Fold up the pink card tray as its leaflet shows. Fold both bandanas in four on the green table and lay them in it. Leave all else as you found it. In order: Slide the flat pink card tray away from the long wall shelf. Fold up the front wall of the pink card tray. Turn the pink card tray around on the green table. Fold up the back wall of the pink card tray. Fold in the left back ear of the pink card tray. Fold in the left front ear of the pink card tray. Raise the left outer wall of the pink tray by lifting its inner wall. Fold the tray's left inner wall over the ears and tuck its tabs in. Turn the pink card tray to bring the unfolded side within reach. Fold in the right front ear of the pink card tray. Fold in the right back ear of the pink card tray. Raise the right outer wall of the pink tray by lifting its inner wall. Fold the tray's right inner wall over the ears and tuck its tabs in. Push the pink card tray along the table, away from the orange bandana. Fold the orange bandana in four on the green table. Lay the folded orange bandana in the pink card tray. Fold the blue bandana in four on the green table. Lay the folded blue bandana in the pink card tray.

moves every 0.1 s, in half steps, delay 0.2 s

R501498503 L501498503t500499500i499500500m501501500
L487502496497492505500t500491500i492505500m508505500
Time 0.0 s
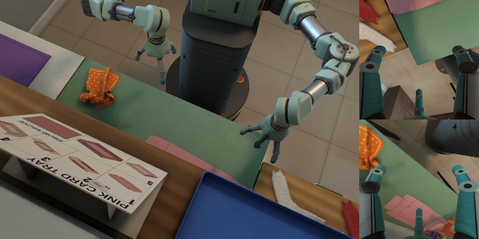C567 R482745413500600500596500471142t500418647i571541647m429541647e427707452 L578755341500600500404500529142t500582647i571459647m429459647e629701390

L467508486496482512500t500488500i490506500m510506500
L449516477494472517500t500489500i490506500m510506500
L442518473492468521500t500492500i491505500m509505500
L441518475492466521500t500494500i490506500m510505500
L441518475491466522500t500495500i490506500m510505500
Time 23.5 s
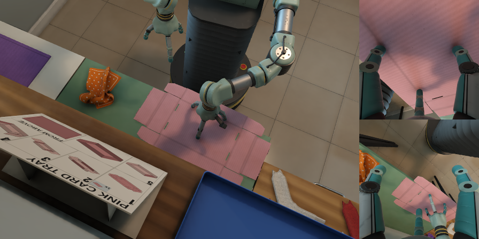C567 R489745437500600500596500471142t500418647i571541647m429541647e434707477 L530795376500600500459500409142t500582647i571459646m428460647e593730409

hold
Rt500506503i497499501m502499501 Lt500499501i498498501
Rt500534510i486493506m513492506 Lm502498500
Rt500566508i466483510m533481510
Rt500590492i455478509m545473509
Rt500585475i457479504m541475504
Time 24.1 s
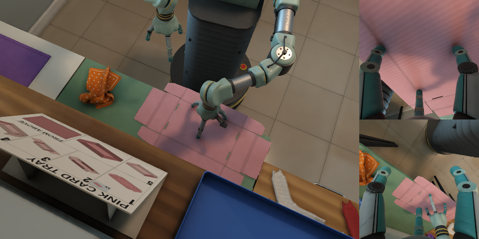C567 R489745437500600500596500471127t500436654i564538650m435538650e434707477 L531795376500600500460500408142t500582647i571459647m428459646e593730409

Rm527484500 Li498499500
Lm502499501
Rt500506495i493496499m506497499 Lt500499500
Rt500495503i494495492m507496492 Lm502500501
Rt500480512i494493476m508496476
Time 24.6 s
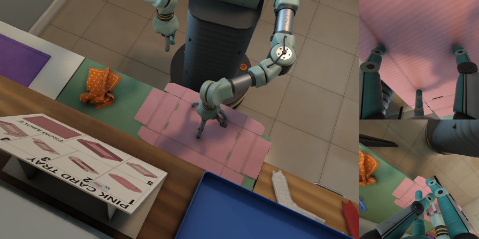C567 R489745437500600500596500471036t500532632i518515656m480511656e434707477 L531795376500600500460500408142t500582647i571459647m429458646e593730409

Rt500471515i500496459m502499459
Rt500478510i505500463m496503463
Rt500481508i505503475
Ri502503487m498504487
Rt500495501i503502494m498502494
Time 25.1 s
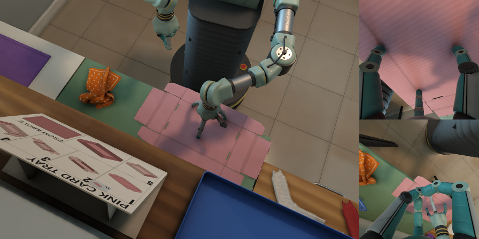C567 R489745437500600500596500471010t500508644i514507617m486507617e435707477 L531795376500600500460500408142t500582647i571459646m429458647e593730409

hold
L504498504t500491500i492504500m508505500
L503488504t500488500i489506500m511506500
L502482496t500488500i489506500m511506500
L501480489500502500500t500491500i490506500m510506500
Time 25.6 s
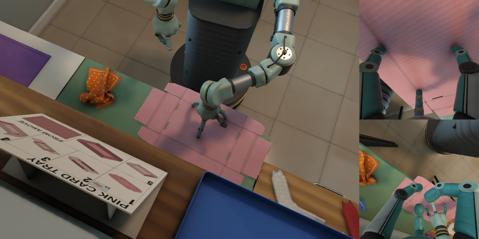C567 R489745437500600500596500471010t500500646i517510608m484510608e435707477 L531795376500600500460500408141t500579647i568460647m432460647e593730409

L501484480500504500500t500494500i491506500m510506500
L501490476500504500500t500495500i496503500m504503500
L501494471500504500500t500495500i496503500m504503500
L501496471500504500500t500498500i494503500m506503500
L499496470499506502500t500489501i479512499m521512499
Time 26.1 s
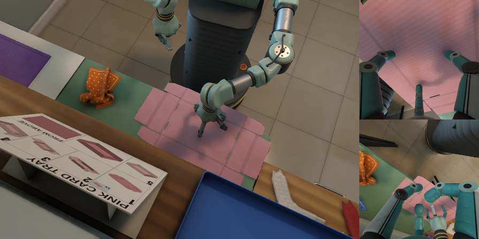C567 R489745437500600500596500471010t500500646i517510608m484510608e434707477 L530792371500600501458501409110t500564647i554469647m446469647e590728409

L501496471499506502500t500498500i499500500m501500500
L500498473500506500500t500496500i497502500m503502500
L501498471498504499500t500503499i510494500m490494500
L500502478498504499500
L503510486
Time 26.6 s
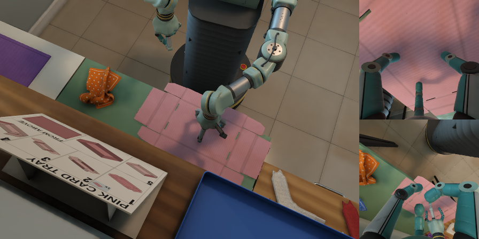C567 R489745437500600500596500471010t500500646i517510608m484510608e434707477 L530792365500600501454501411094t500558647i546473647m454473647e584728411

L503512495
L504508500
hold
L504498504
hold
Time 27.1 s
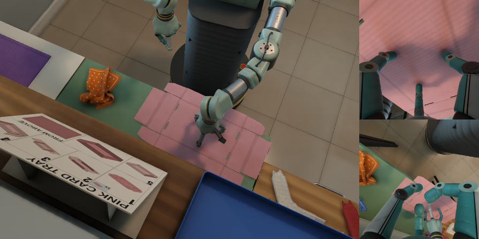C567 R489745437500600500596500471010t500500646i517510608m484510608e434707477 L530794362500600500453500412104t500560647i552470647m448470647e578729413

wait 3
L503498504
L501498503
hold
hold
Lm499501500
hold
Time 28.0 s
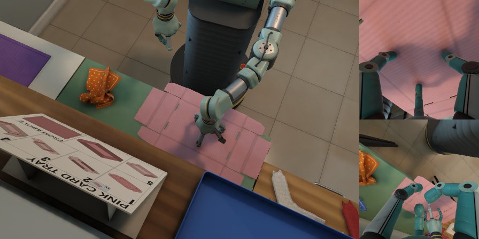C567 R489745437500600500596500471010t500500646i517510608m484510608e434707477 L530794361500600500453500412104t500560647i552470647m448469647e578729413

L504500504
L504502504
L505506503
hold
L503508504
Li501500500
L503510504
hold
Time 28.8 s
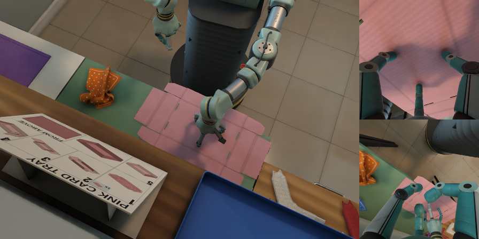C567 R489745438500600500596500471010t500500646i517510608m484510608e434707477 L530794361500600500453500412104t500560647i551470646m448470646e577729413

hold
hold
hold
R503500499500496500500 Li501500501m500501501
R504502497499490502500
R504504496499484502500
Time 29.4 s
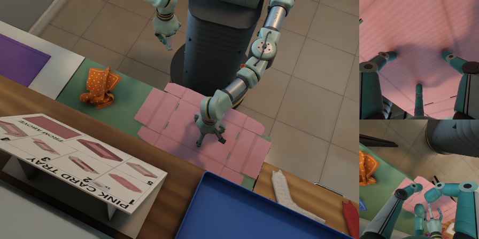C567 R489745438500600500596500471010t500500646i517510608m484510608e435707476 L530795361500600501453501412104t500560647i552470646m448470646e577729414

R507506495498478504500
R508508493498472504500
R510510489498466504500e509506487
R511512487498462504500e506510487
R511514487498456504500e510510485
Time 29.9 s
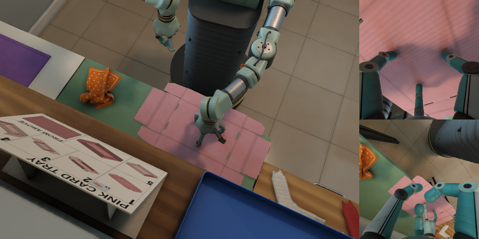C567 R489747436499600499599501484010t500500646i517510608m484510608e435706476 L530794362500600501453501412104t500560647i552470647m448470647e576729414

R512516486497450505500e509506487
R512518486497444505500e509508487
R515520483496440507500e510508485
R517522484496436507500e513506484 Li501499500
R518524482498432508500e513508482
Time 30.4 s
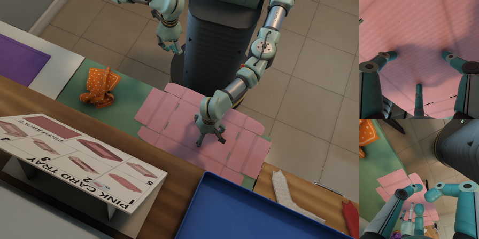C567 R491751433496600496598505520010t500500646i517510608m484510608e437708473 L530794362500600501453501412104t500560647i552470647m448470647e576729414

R518526482497426510500e513510482
R519526480499422511500e514512480
R521526481498418513500e517510479
R521528479500416513500e518514478
R523528480500414513500e517512479
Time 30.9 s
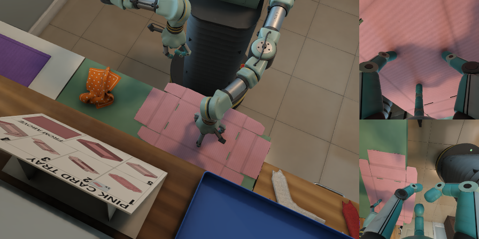C567 R495757429493599492572511569010t500500646i517510608m484510608e440710469 L530794362500600501453501412104t500560647i552470647m448470647e576729414

R525530481502410514500e517512479
R527530482501408516500e517514479
R529532483501406516500e516512481
R529532483500404518500e519514480 Lm499501500
R530530486502404519500e521512479
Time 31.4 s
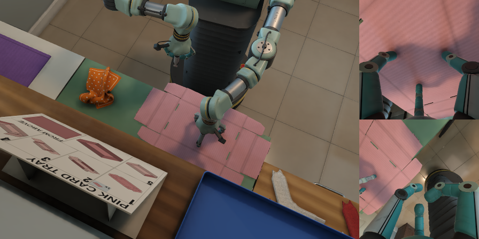C567 R500764424490598486510515598010t500500646i517510608m484510608e444712464 L530794362500600501453501412104t500560647i552470646m448470647e577729414

R530530486504404520500e519516480
R531530487504404520500e518514482
R531530487503404521500e518514482
R533530488501404521500e517514484 Li501499501
R532528489502404523500e517514484
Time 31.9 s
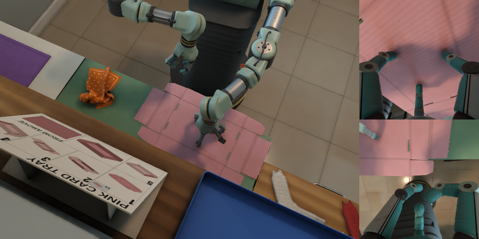C567 R506771420489597479438510578010t500500646i517510608m484510608e449715460 L530795362500600501453501412104t500560647i552470646m448470646e576729414

R533528492502406523500e520514483 Lm500501501
R532528494502410523500e522516482
R534526495502412523500e520518483 L504510502499500502500
R533526496502414523500e519518485
R530524497501418521500e517514488 Li502499500
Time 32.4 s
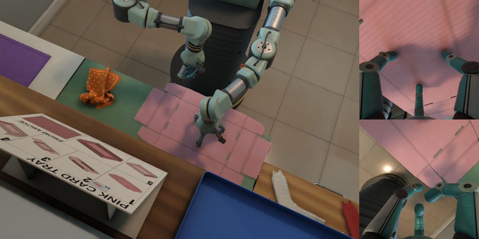C567 R513778418490595472401494514010t500500646i517510608m484510608e453717456 L530794362501600501453501412104t500560647i552470647m448470646e576729414

R530524499501422521500e514512489
R530522499501426521500e517512488
R530520499501430521500e517510488
R527520500499434520500e516514490 L504510504i502499500
R524516501500438518500e511514492
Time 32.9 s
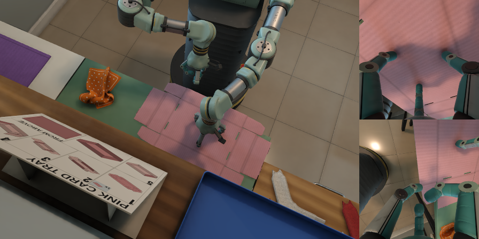C567 R520784417493594467415477453010t500500646i517510608m484510608e457720453 L530794361500600501453501412104t500560647i552470647m448470647e576729414

R524514501499444515500e513510493
R521514502499450515500e513508493
R520516505500454513500e510512494
R517506502498460513500e507510495
R515504501499466511500 Li502498500
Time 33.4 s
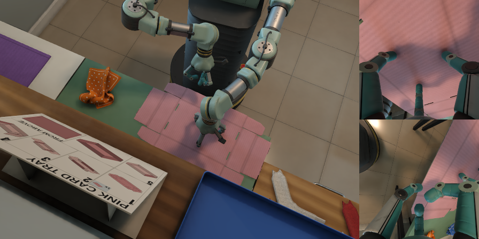C567 R526789417496593464450467420010t500500646i517510608m484510608e461722451 L530794362500600501453501412104t500560647i552470646m448470647e577729413

R513510504500472509500 L503508504
R510506503499478506500 L503510504
R508502502498484504500
Re500510500
hold
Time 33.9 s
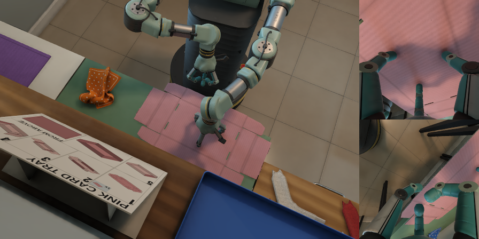C567 R529791417498593463476464410010t500500646i517510608m484510608e463722450 L530794362500600501453501412104t500560647i552470646m448470647e577729414

hold
R500498500500500500500
Li502498501
hold
hold
Lm501500500
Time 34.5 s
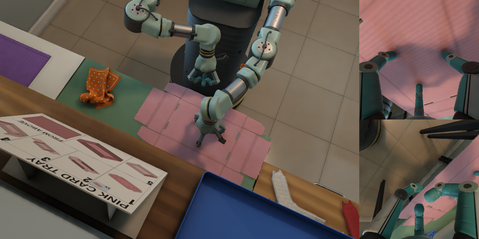C567 R529791417499593462480463409010t500500646i517510608m484510608e462723450 L530794362500600501453501412104t500560647i552470646m448470647e577729414

R502496501
hold
Li502499500
hold
Lm500500501
hold
Li501499500
R500504500
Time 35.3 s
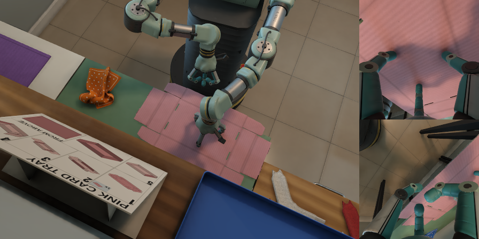C567 R530791417499593462479463409010t500500646i517510608m484510608e462723450 L529794362500600501453501412104t500560647i552470647m448470646e576729414

R499516497
R496526494
R496532491
R496532491
R494532490501500503500
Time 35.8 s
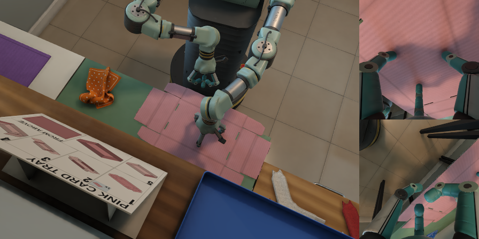C567 R529794416499593462480463409010t500500646i517510608m484510608e462725450 L530794362500600501453501412104t500560647i552470646m448470647e576729414

R493526487
R490522484
R488516479
R487508473
R484500470 Lm500500499
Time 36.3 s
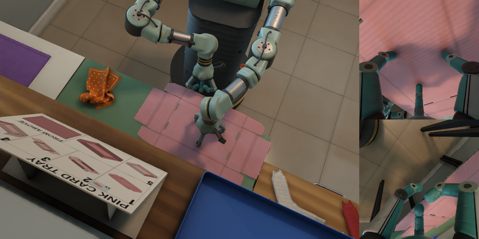C567 R527801413498593463480463409010t500500646i517510608m484510608e463729450 L530794362500600501453501412104t500560647i552470646m448470647e576729414

R484498470 Lm500500499
R488496476 Lm500501500
R493498487 Li501499501m500500501
hold
hold
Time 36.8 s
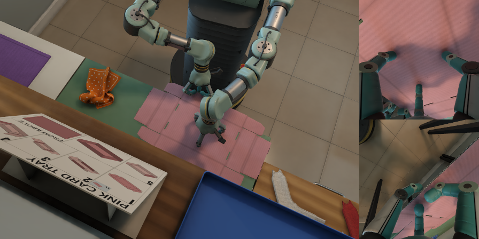C567 R524802407498593463480463409010t500500646i517510608m484510608e461730451 L530795361500600501453501412104t500560647i552470646m448470646e577729414

hold
R501490498498500499500
R501480498
R501474498 Li501500500m500501500
R502474501
R502474501
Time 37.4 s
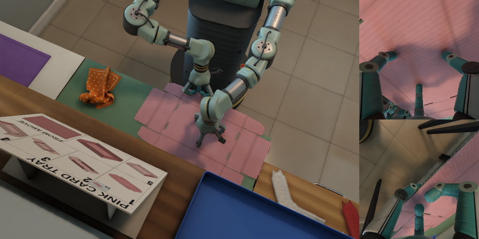C567 R524800406499593462480463409010t500500646i517510608m484510608e461729451 L530794361500600501453501412104t500560647i552470647m448470647e576729414

R502474501
R500472500
R499472497t500503499 Lm500501501
R499472497t500504498 Li501500501
R498472495501500498500t500506497
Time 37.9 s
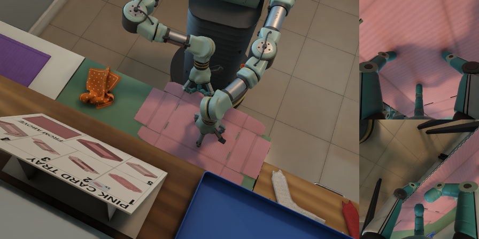C567 R524795406499593462480463410012t500497648i517510608m484510608e460725451 L530795361500600501453501412104t500560647i552470646m448470646e577729414

R497472492e496494503
R494472490t500508496
R495476488t500509496 Lm501501501
R493476487t500510495 L504510502
R496482489t500511494 L505510503
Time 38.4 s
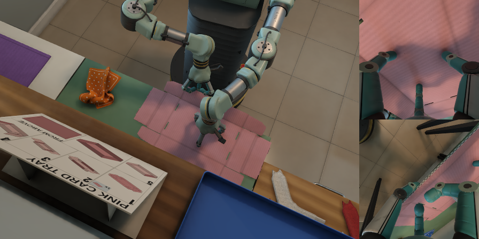C567 R523791404499593463480463409013t500495649i517510608m484510608e459723452 L530794362500600501453501412104t500560647i552470647m448471647e576729414

Lm501499500
Rt500513493
Rt500514492 Li501498500m501497500
Rt500515492 L503510504
Rt500515491 Lm501496501
